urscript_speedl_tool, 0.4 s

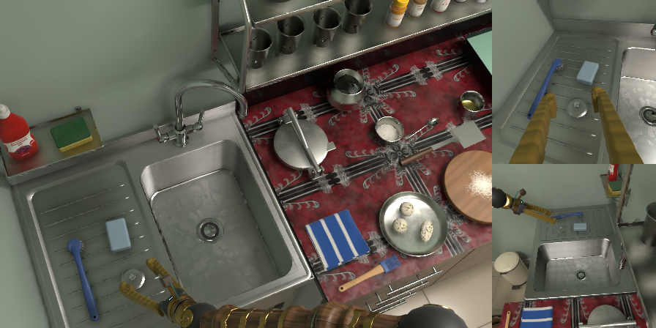R -178 1637 465, -52 68 52, 70 0 71, 70. Camera 2584, 6 90 44, 100 -6 0

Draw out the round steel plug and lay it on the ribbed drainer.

speedl(in_tool([0.013, 0.001, -0.053, 0.01, 0.03, 0.01]), a=5)
rq_move(128)
